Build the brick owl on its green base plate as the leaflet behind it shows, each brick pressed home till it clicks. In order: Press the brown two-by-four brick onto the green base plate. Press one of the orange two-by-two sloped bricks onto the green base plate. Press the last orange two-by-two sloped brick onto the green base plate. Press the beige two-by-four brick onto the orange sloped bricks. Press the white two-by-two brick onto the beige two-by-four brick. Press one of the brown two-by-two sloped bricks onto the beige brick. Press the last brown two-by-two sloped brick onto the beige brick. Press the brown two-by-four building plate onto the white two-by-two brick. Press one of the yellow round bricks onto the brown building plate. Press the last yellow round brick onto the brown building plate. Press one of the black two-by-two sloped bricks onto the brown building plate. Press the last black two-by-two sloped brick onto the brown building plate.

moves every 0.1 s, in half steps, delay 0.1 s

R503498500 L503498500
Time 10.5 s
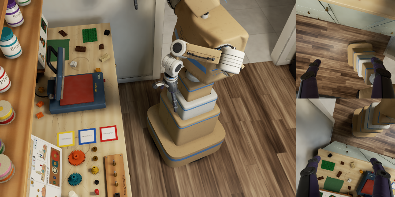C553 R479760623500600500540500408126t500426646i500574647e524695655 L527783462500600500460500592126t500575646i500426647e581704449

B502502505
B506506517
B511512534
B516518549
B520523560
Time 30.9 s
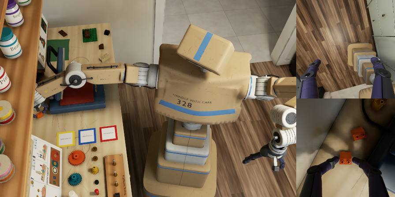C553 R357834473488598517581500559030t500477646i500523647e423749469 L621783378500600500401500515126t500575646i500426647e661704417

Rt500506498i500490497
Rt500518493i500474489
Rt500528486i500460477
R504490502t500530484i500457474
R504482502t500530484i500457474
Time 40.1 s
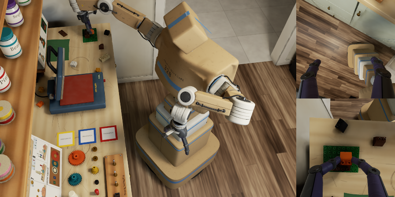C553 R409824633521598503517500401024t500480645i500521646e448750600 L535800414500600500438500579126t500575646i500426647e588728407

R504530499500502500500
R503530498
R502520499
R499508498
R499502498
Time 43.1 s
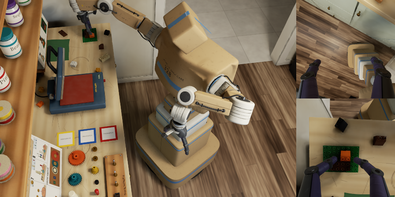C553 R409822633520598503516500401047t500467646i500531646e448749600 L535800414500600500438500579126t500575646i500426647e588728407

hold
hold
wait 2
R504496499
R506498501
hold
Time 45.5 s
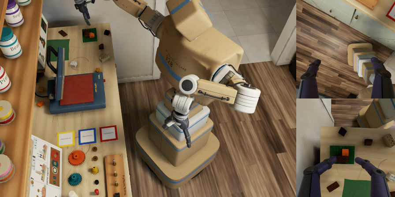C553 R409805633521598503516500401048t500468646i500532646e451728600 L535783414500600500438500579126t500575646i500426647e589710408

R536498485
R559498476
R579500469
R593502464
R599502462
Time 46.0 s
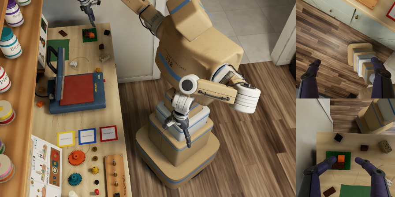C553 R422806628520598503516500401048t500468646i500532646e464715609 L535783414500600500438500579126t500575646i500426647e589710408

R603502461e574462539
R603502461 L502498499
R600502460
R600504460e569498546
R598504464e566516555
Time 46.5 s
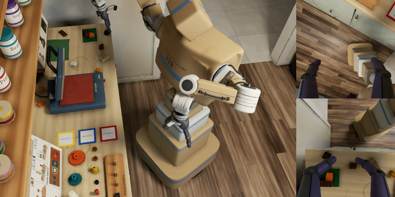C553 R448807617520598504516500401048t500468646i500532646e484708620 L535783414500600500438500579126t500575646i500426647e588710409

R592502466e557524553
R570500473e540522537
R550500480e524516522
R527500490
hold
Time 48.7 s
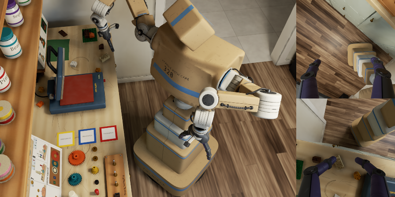C553 R444808569519598508538500408048t500468646i500532646e468712594 L557783394500600500422500562126t500575646i500426647e611710401

B533526580
B534526582
B534526581
B533525578
B532524576
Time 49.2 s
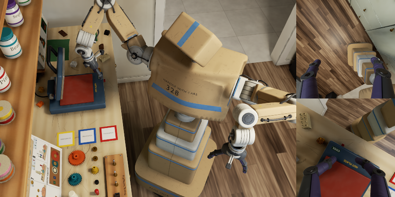C553 R432808511516598513563500423048t500468646i500532646e448712542 L591783376500600500407500537126t500575646i500426647e640710399

B529521568
B526520562
B522517553
B518513542
B514509531
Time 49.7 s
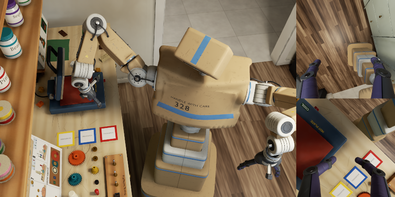C553 R435808469513598516578500437048t500468646i500532646e443712503 L618783370500600500401500517126t500575646i500426647e661710403

B508506520
hold
hold
hold
hold
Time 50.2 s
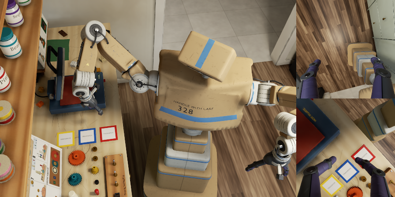C553 R436808463513598517580500440048t500468646i500532646e443712496 L622782371500600500401500513126t500575646i500426647e664710404

hold
hold
hold
Ri500499500
Rt500516501i500494500
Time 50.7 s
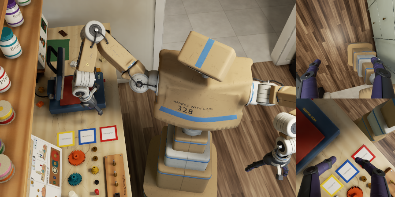C553 R436808462513598517580500440048t500468646i500532646e443712496 L622783370500600500401500513126t500575646i500426647e664710404

Rt500523496
Rt500530487
Rt500530483
Rt500527479
Rt500521483
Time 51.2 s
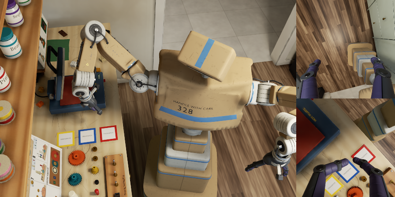C553 R436808462513598517580500440001t500508630i500526646e443712496 L622783370500600500401500513126t500575646i500426647e664710404

Rt500517484
Rt500514487
Rt500508487
Rt500504492
Rt500500496
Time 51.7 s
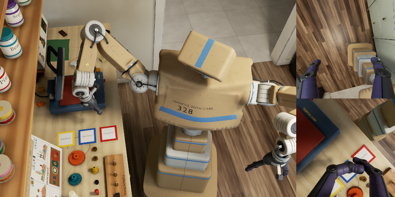C553 R436808462513598517580500440000t500528608i500526646e443712496 L622783370500600500401500513126t500575646i500426647e664710404

Rt500499496
hold
Rt500499496
Rt500500496
R503498500
hold
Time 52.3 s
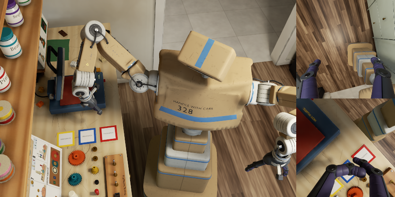C553 R436808462513598517580500440000t500527601i500526646e443713496 L622783370500600500401500513126t500575646i500426647e664710404

hold
Rt500500501
hold
R496498501501494502500t500500502
R486500498501484504500t500501502
R471504494502470506500t500501502
R456510491503456508500t500501502
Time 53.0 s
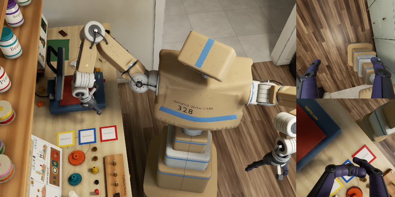C553 R433809462510598518584502447000t500528603i500526646e442712493 L622783370500600500401500513126t500575646i500426647e664710404

R444514489506444511500
R437514489507436512500t500500501
R434514489510432513500
R433514487511432514500
R434514489512432513500
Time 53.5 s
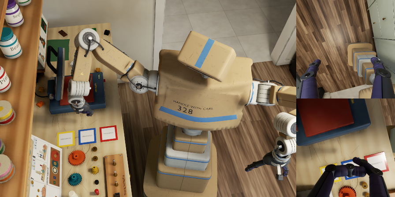C553 R415814458487596525599512504000t500529605i500526646e437714483 L622783370500600500401500513126t500575646i500426647e664710404

R434514489514432512500
R434516489516430511500
R433516487517432512500
R433514487518432511500
R434514489518434511500
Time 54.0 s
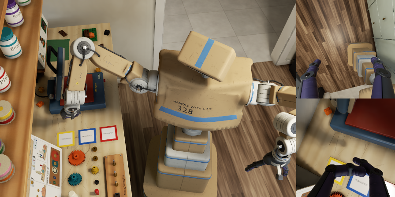C553 R398818455466591524581515557000t500529605i500526646e433718476 L622783370500600500401500513126t500575646i500426647e664710404

R434516489521434512500
R433514490523432510500
R433514490524434509500
R433514490527436510500
R433514490529434509500
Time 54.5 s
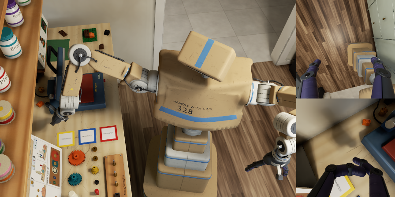C553 R380822452447583517534503594000t500529605i500526646e429723473 L622783370500600500401500513126t500575646i500426647e664710404

R437512489529436509500
R447510492528442507500
R461508494522454506500
R474502502514480505500
R480498517507508502500
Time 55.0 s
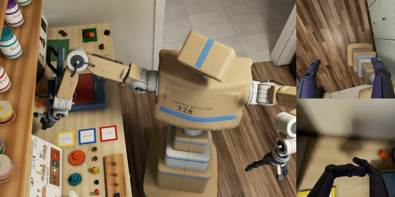C553 R366826449437577508487479597000t500529605i500526646e428727471 L622783370500600500401500513126t500575646i500426647e664710404

R483496530501532502500
R481496539498544501500
R479496548500550500500
R476496555500552500500
R477496562500550500500
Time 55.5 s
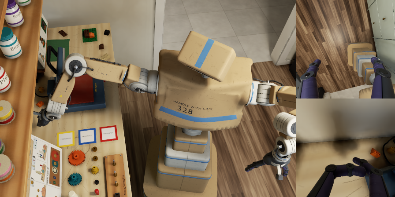C553 R359826460445577532524478595000t500529605i500526646e425735468 L622783370500600500401500513126t500575646i500426647e664710404

R477496567501544502500
R479496568501538502500
R479496566501532502500
R480496560500522500500
R482496556500516500500
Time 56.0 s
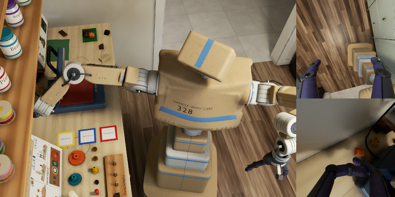C553 R354826476457577547551478583000t500529605i500526646e422744466 L622783370500600500401500513126t500575646i500426647e664710404

R486496545501510502500
R490496537
R495496526501502502500
hold
R504496505
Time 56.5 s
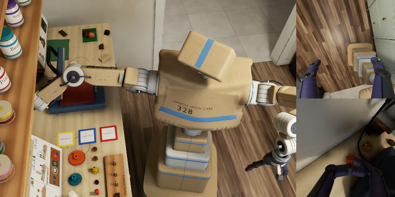C553 R350826485460577550557478579000t500529605i500526646e422746467 L622783370500600500401500513126t500575646i500426647e664710404

hold
hold
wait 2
R505496504
hold
hold
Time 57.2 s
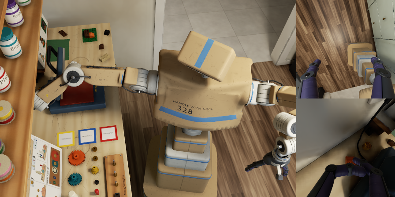C553 R350826485460576550557478579000t500529605i500526646e422746468 L622783370500600500401500513126t500575646i500426647e664710404

R504494502
hold
R504498502
R504508505
R504520505
R504522502
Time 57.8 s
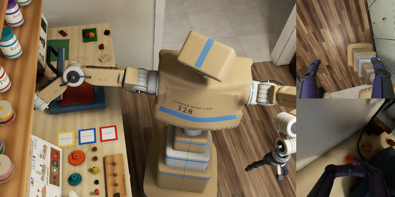C553 R350828485460576550557478579000t500529605i500526646e422748467 L622783370500600500401500513126t500575646i500426647e664710404

R503516500
R504508502
R504504502
R505500496
R507496490498498501500
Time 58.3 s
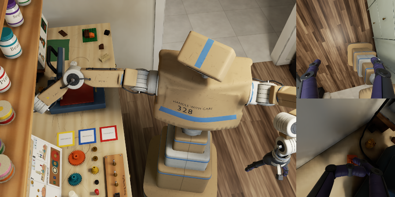C553 R350832485460576550557478579000t500529605i500526646e421751467 L622783370500600500401500513126t500575646i500426647e664710404

R510496483i500500501
R510496480500498500500
R512496479500496500500i500500502
R512496476500494500500i500498501
R514496472499492498500i500497500
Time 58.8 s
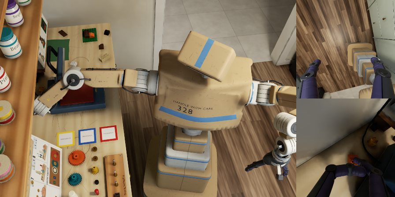C553 R352832480458576549555478581000t500529605i500528648e422749466 L622783370500600500401500513126t500575646i500426647e664710404

R516496471499492498500i500496499
R516496468498488501500i500495497
R516498468498486501500i500496497
R516496468500484500500i500498497
R518496467500482500500i500502499
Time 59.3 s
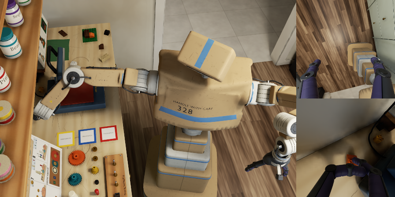C553 R355832471453577544546478586000t500529605i500523645e422745465 L622783370500600500401500513126t500575646i500426647e664710404

R518496464500478500500i500503501
R518496464499474498500i500503502
R518496467499472498500i500502502
R519496468498472501500i500501502
R520496470498470501500
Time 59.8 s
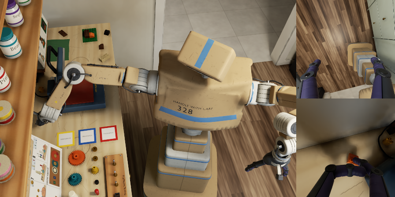C553 R359832461445577533526478594000t500529605i500527646e423739466 L622783370500600500401500513126t500575646i500426647e664710404

R519496471500470500500i500499501
R518498474499470498500i500497500
R518498477499470498500i500496499
R516496478499472498500i500495498
R514498482500474500500i500496497
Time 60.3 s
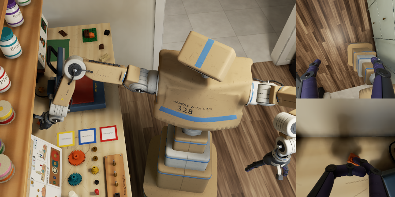C553 R363832453438577517499478597000t500529605i500526647e425733468 L622783370500600500401500513126t500575646i500426647e664710404

R512498483498476501500
R510496487498480501500i500500499
R507490492i500503501
R503484500499496498500i500505502
R501472502i500503502
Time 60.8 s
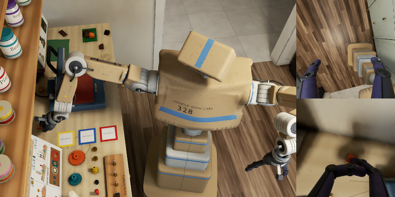C553 R365831449436577507484478596000t500529605i500525646e427729469 L622783370500600500401500513126t500575646i500426647e664710404

R501464502499500496500i500501501
R500462503496504478500
R497464502496506461500i500499500
R498476501496504468500
R503488500
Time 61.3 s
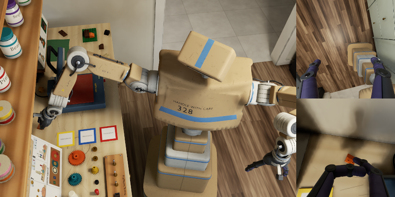C553 R365824449451587506483483597000t500529605i500527647e430723470 L622783370500600500401500513126t500575646i500426647e664710404

hold
hold
R499496506496504495500t500487520i500495500
R497498510492512489500t500449540i500505500
R494498515490520483500t500450536i500506500
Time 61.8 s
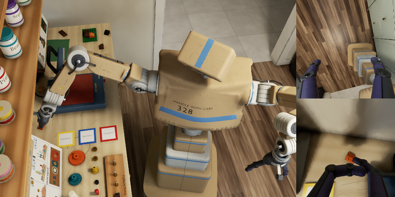C553 R365823449456589506484486598000t500523616i500525647e429724471 L622783370500600500401500513126t500575646i500426647e664710404

R492498519488524477500t500458520
R490500520487528472500t500478505
R490502523488532467500
R490506520489534466500
R490508517489532466500t500497500
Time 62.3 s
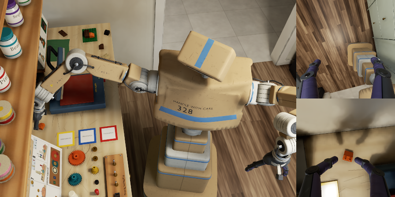C553 R362825454480598503507498600045t500470646i500531647e425733469 L622783370500600500401500513126t500575646i500426647e664710404

R496508511491526472500
R499504506494520479500
R502500503498510487500
hold
hold
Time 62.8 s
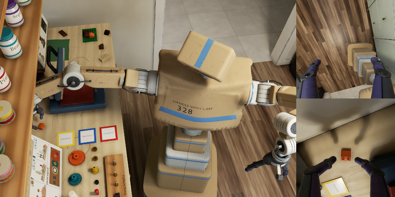C553 R362827455501600500524500597047t500468646i500531647e423745462 L622783370500600500401500513126t500575646i500426647e665710404

hold
R502512503t500505500i500495500
R502524503
R502526503t500505500i500495500
R503518500498502501500t500505500i500495500
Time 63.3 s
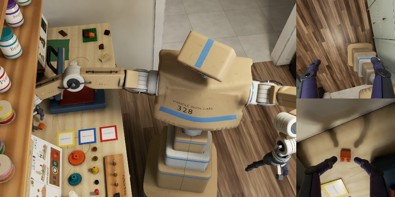C553 R361831455501600500524500597039t500472646i500528647e422747462 L622783370500600500401500513126t500575646i500426647e664710404

R504510502t500505500i500495500
Rt500505500i500495500
Rt500505500i500495500
Rt500501500i500499500
Rt500503499i500493498
R504494502t500507498i500488496
